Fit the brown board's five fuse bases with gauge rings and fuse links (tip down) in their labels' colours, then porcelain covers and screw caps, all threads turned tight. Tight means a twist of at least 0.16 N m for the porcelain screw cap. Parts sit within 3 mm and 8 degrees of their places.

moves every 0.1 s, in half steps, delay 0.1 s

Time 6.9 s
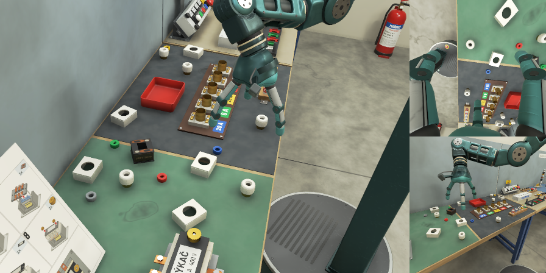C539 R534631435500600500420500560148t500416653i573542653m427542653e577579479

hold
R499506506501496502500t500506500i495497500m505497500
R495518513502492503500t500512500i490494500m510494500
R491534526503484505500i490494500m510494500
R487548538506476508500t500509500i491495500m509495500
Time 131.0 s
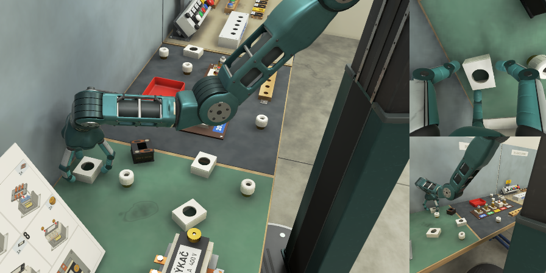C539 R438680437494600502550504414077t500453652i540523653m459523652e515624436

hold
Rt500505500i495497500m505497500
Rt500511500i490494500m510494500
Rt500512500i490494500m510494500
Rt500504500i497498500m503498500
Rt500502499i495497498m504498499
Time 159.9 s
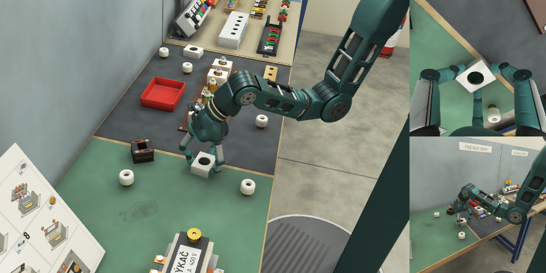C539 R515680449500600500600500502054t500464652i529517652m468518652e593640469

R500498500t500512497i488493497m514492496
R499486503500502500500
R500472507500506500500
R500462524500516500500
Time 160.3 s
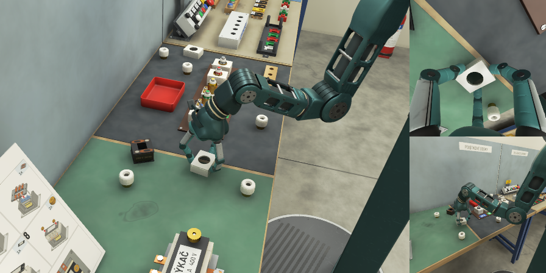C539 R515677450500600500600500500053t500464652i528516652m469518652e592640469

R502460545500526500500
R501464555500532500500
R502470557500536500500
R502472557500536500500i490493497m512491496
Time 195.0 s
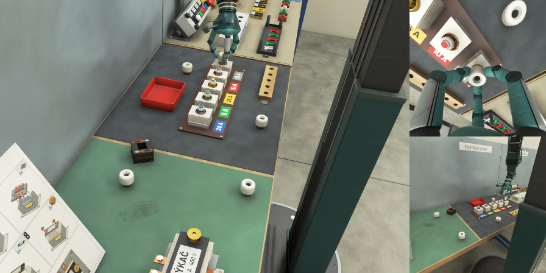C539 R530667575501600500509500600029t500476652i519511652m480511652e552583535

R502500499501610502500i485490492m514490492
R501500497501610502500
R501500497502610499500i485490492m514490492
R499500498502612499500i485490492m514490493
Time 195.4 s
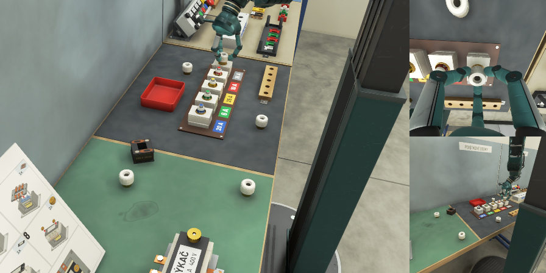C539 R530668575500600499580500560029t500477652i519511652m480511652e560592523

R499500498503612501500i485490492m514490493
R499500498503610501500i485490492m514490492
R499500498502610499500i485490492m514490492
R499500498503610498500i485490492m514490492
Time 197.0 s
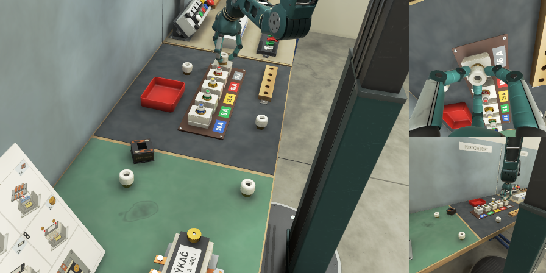C539 R530668575500600499558499419033t500475653i521512653m479512652e563601500

R500500500500424500500t500498499i501501499
R501500502500406500500t500496500i503502500m497502500
R499498503501396502500t500497500i503502499
R499500503501392502500t500499500i503502500
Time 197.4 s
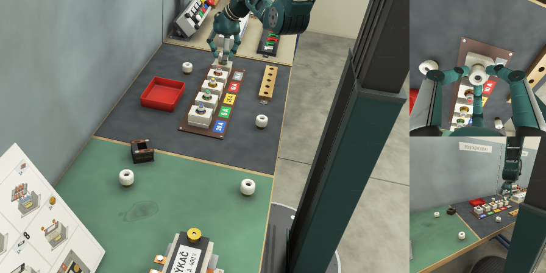C539 R530668575500600499596500472039t500471652i524514652m477513652e563599507

R499500503500390500500m498501500
R501500502500388500500t500500501
R501498502498390501500
R500498500498390501500t500499500
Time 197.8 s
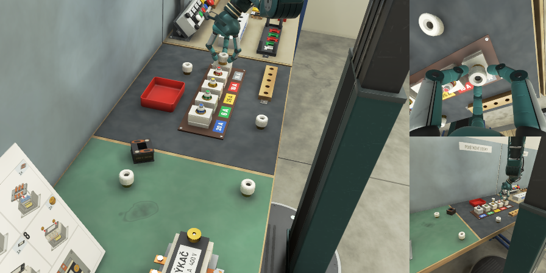C539 R531668575500600500585500552042t500471653i526515652m475514652e560593522

R498500501500390500500m499500501
R498500501500390500500
R499498498499390498500
R499498498499390498500
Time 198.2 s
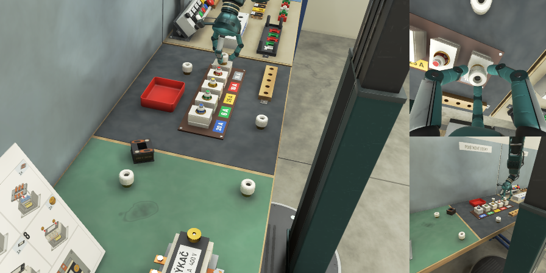C539 R531668575500600500518500598043t500470652i526515652m474515653e552583535

R497500499498390501500
R498500501498390501500
R500498500500390500500
R499498498500392500500
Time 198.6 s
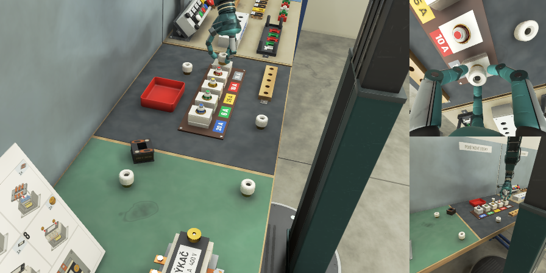C539 R530668575500600499439500580043t500470652i526515652m474515653e544579536

R501500497500390500500
R499500498501390502500
R499500498501390502500
R502500499502392499500
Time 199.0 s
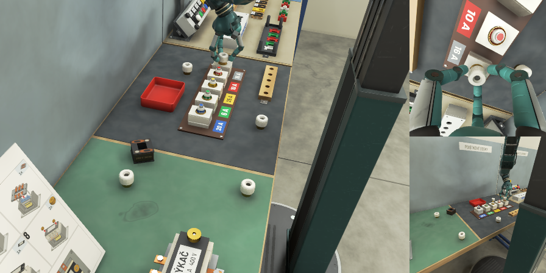C539 R530668575499600499400499509043t500470652i526515652m474515653e545589523

R502500499502390499500
R502500499500390500500
R501502497500390500500
R501502497501390502500
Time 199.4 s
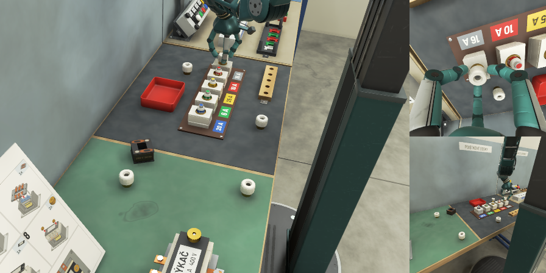C539 R530668575500600499427499432043t500470652i526515652m474515653e552597509

R501500497501390502500
R500500500501394502500
R501500502501402502500
R502500499500408500500
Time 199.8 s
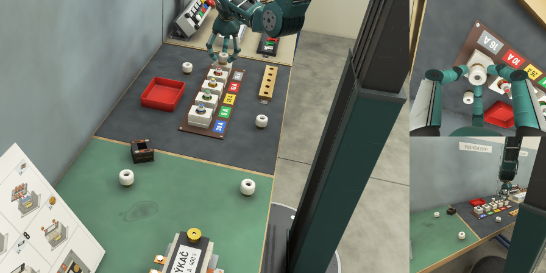C539 R530668575500600499497499400043t500470652i526515652m474515653e560600500

R503500501500434500500
R501500502501472502500
hold
R500502500500500500500
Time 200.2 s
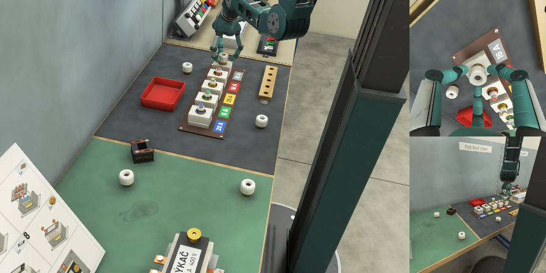C539 R530668575500600499527500404043t500470652i526515652m474515653e562601499

R500500500
Rm501499499
Rt500504500i496498500m505497499
R500500500500502500500m505497500
R500500500500506500500t500504500i496498500
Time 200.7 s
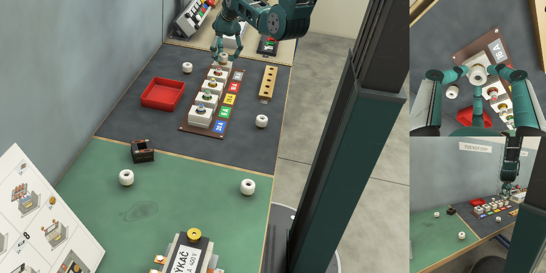C539 R530668575500600499526500403037t500473652i524514652m478513652e562601499

R500500500500510500500t500504500i496498500m504498500
R500500500500516500500t500504500i496498500m504497500
R500500500500526500500t500502500i499499500m501500500
R500502500499548498500t500504498i494496497m507496497
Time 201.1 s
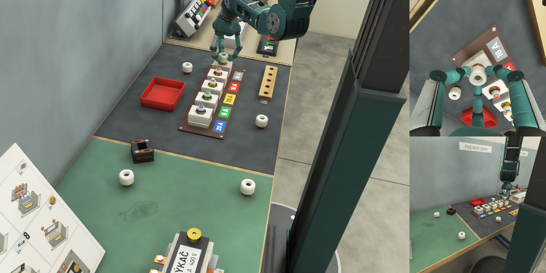C539 R530667575500600499513500401032t500475653i522512653m479512653e561601499

R500502500499574498500t500509496i488493494m513493493
R500500500500594500500t500512495i484491492m517490491
R500500500500604500500t500512495
R500500500501608497500i486492493
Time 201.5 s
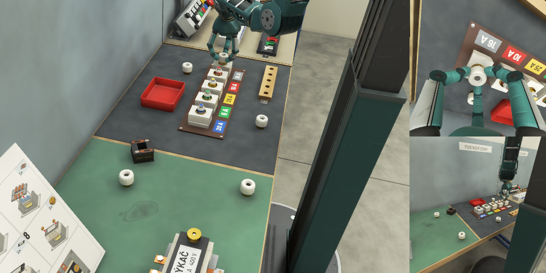C539 R530668575499600499450499413029t500476652i519511652m481511652e556599505

R500498500501610497500
R500498500500612500500
R500500500500610500500
R500500500499610498500
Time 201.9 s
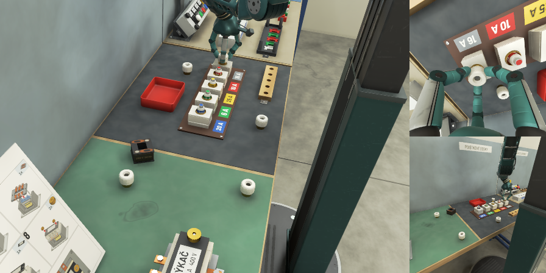C539 R530668575499600500402499479029t500476652i519511652m481511652e547592517

R500498500499610498500
R500498500500610500500
R500500500500610500500
R502500499498610501500
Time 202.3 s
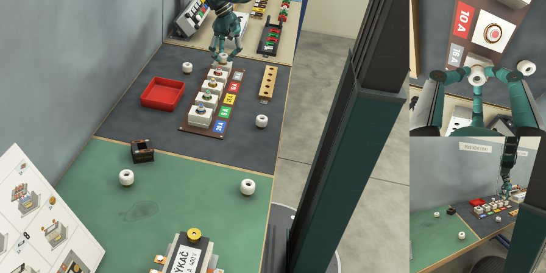C539 R530668575500600500419500558029t500476652i519511652m481511652e544583532

R502498499498610501500
R502498499499610498500
R502500499499610498500
R502500499500612500500
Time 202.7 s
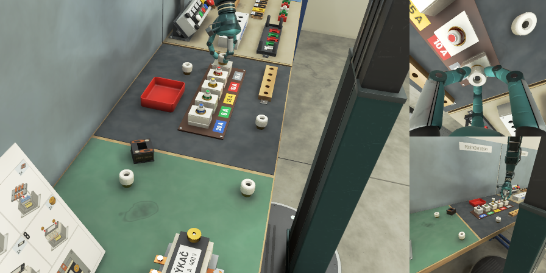C539 R530668575501600499488501599029t500476652i519511652m481511652e548579538

R501498497501610502500
R501500497501610502500
R499500498500610500500
R499500498500610500500
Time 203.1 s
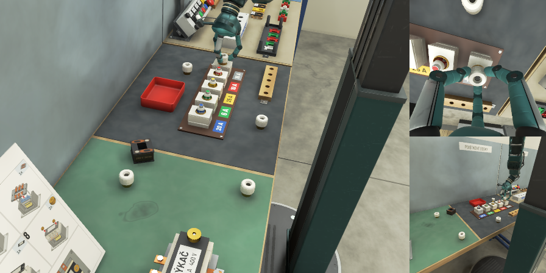C539 R530668575501600499566500575029t500476652i520511652m481511652e557589529

R499500498502610499500m515490492
R499500498502610499500
R499500498503612501500m515490492
R499498498503612501500m515490492
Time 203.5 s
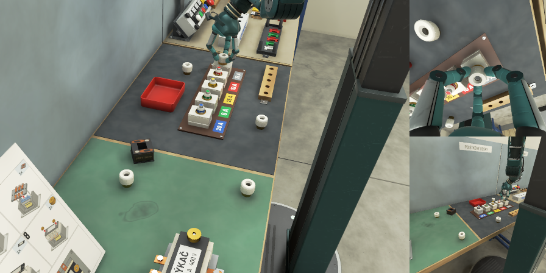C539 R531669575500600498600500502029t500476652i520511652m481511652e562597513

R499498498502610499500m515490492
R500500500502608499500m515490492
R499500498503598498500m514490492
R499498498503588498500m515490492
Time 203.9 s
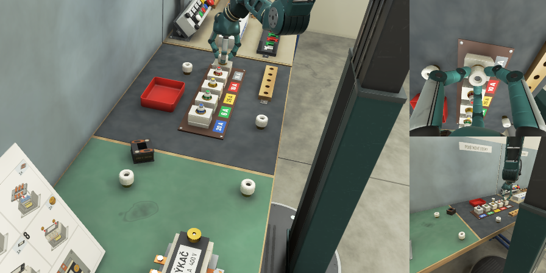C539 R530669575500600498572499430029t500476652i520511652m481511652e563600502

R500498500503560498500m514490492
Rm514490492
Rm514490492
R500498500502500499500t500510496i489493495m512491494
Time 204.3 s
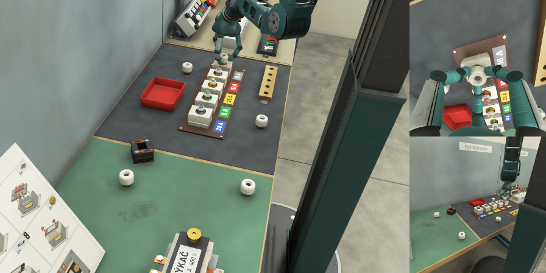C539 R530669575500600499551499414029t500476652i520511652m481511652e563601499

Ri489493495m512491494
Rt500508497i491494496m510492495
R500498500500498500500t500504499i496497498m504497498
R500498500500496500500t500499500i500500499m499500500
R500498500500482500500t500499500i501500500
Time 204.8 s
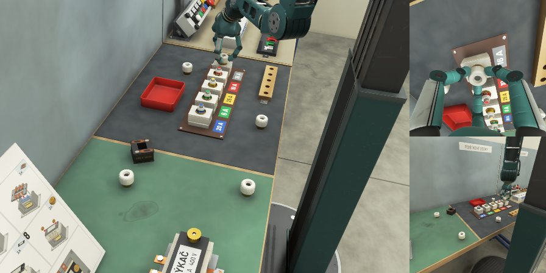C539 R530669575500600499551499414030t500476652i520512652m480511652e563601499

R500500500500464500500t500498500i501501500m499501500
R500500500500440500500t500498500i501501500m498501500
R500500500500418500500t500497500i503501500m497502500
R501500502501404502500
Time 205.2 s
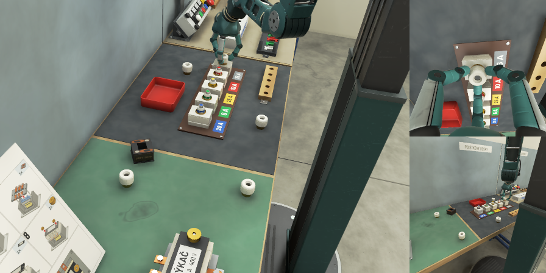C539 R530669575501600499577499437035t500473652i522513652m478513652e563600503

R501500502501396502500t500499500
R499500503498392501500i502501500m498501500
R499500503498390501500t500499500
R499498503500390500500
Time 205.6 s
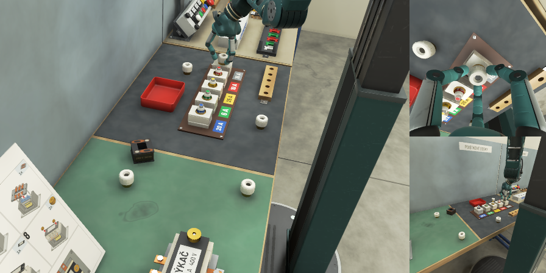C539 R530669575500600499599500511040t500471652i524514652m476514652e562596516

R500500500500390500500
R500500500498388501500
R500498500498390501500m499500500
R498498501500390500500
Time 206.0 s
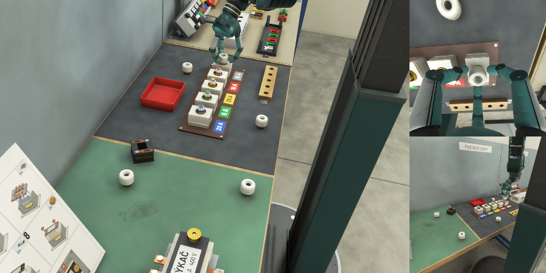C539 R531669575500600500559500581042t500471652i525515652m475515652e556587531

R498500501500390500500
R497498499500390500500
R499498498500390500500
R499500498500390500500
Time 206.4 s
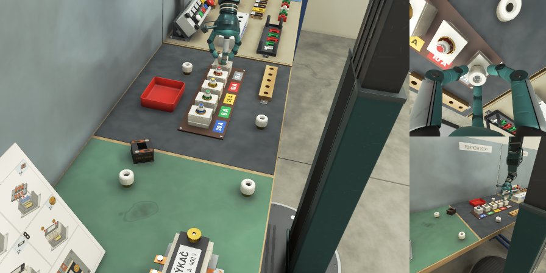C539 R530669575500600500480500598042t500470652i525515652m474515652e547579538

R499500498500390500500
R499500498500390500500
R499500498500390500500
R499500498500390500500
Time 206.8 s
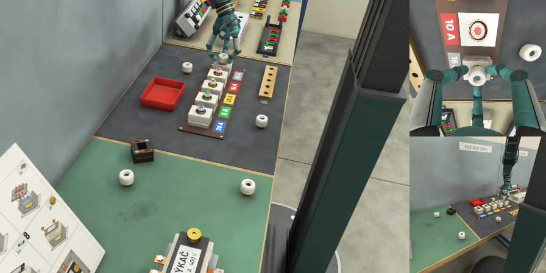C539 R530668575499600499414500550042t500470652i525515652m474515652e544584530

R502500499502392499500
R502500499502390499500
R501500497500390500500
R501500497500390500500
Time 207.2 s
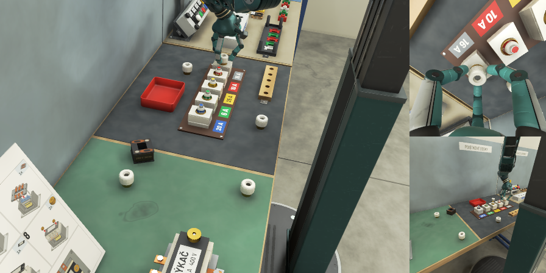C539 R530668575500600499405500470042t500470652i525515652m474515652e549594515

R502500499501390502500
R502500499501390502500
R502502499501392502500
R502502499500396500500
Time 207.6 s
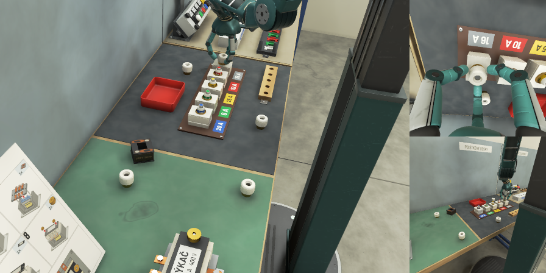C539 R530668575500600499458499409042t500470652i525515652m474515652e558599503

R500500500500404500500
R500500500501416502500
R501500502501448502500
hold
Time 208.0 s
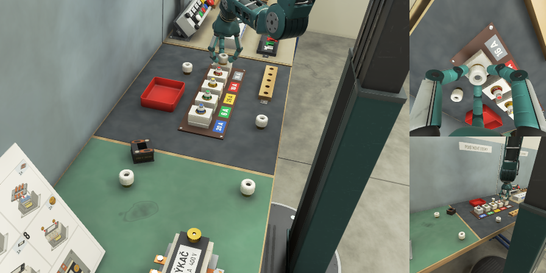C539 R530669575500600499523499403042t500470652i525515652m474515652e562601499

hold
hold
R502500499500502500500t500505500i497498500m504497500
R502500499500504500500
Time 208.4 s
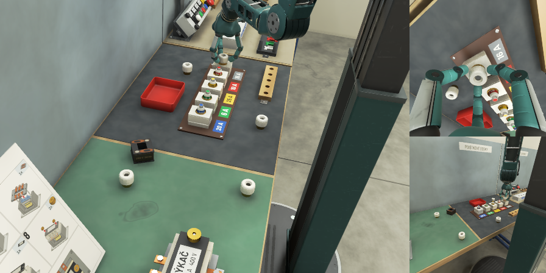C539 R530668575500600499526500403041t500471652i525514652m475515652e562601499

R500500500500508500500i497498500
R500500500500510500500t500505500i497498500m504497500
R500500500500514500500t500499500i497498500m505497500
R499500498500520500500t500499500i496498500m501500500
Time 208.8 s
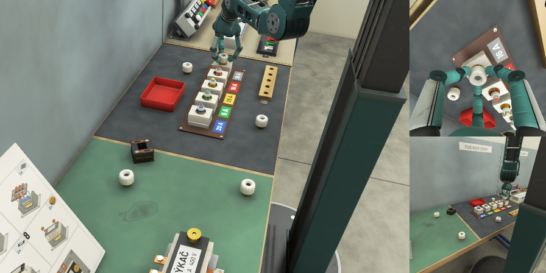C539 R530668575500600500519500402033t500475653i522513652m479512653e562601499

R501502497499546498500t500504499i497498499m505497498
R500502500499576498500t500511496i491495496m510494495
R498500501500594500500t500515494i488493493m515491492
R498500501500604500500i488493494m514491493
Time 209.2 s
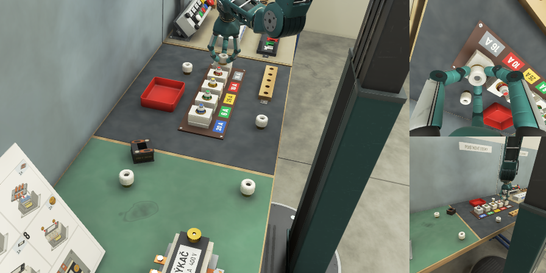C539 R530669575500600499469499405030t500476652i519511652m480511652e558600502

R498500501501610497500t500514494i487492493m515491492
R500500500501610497500m515491492
R500498500500610500500m515491492
R501498502500612500500i488492494m514490493
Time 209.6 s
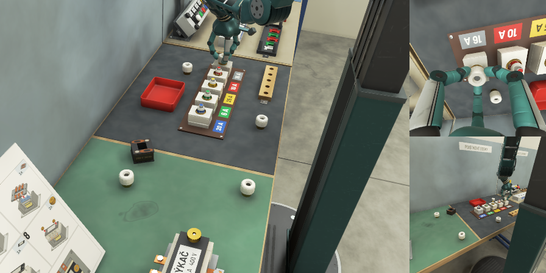C539 R530669575500600500409499459029t500476652i519511651m480511652e549594514

R501500502499610498500
R500498500499610498500i488492494m514490493
R500498500500610500500i488492494m514490493
R503500501498610501500i488492494m514490492
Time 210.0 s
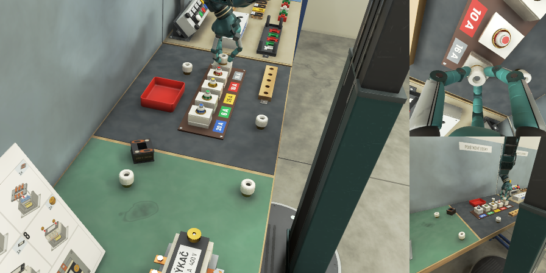C539 R530669575500600500408500540029t500476652i519511651m480511652e543585529

R502498499498610501500t500513495i490493495m513491493
R502498499500612500500t500514494i488491494m514490492
R502500499499612498500i488491494m514490493
R502500499500610500500i488491494m514489493
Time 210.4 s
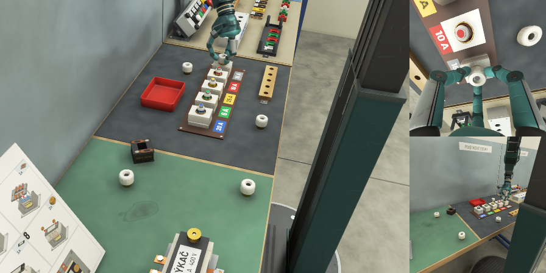C539 R530669575500600500469500595029t500476652i519511651m480511652e546577540

R502498499500598500500i488491494m514489493
R501498497500580500500i488491494m514489493
R501500497500568500500i488491493m514489492
R501500497501564502500i488491493m514489492
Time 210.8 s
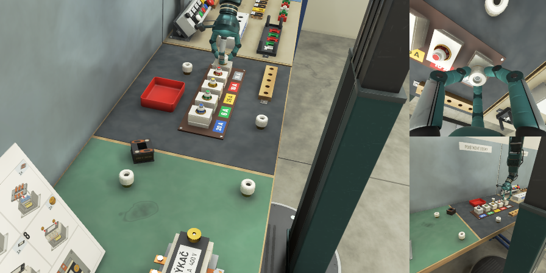C539 R530669575501600499532501595029t500477652i519511651m480511652e553583535

R501498497501564502500i488491493m514489492
R499498498500566500500i488491494m514489492
R499500498500566500500i488490493m513489492
R499500498503566501500i488490493m513489492
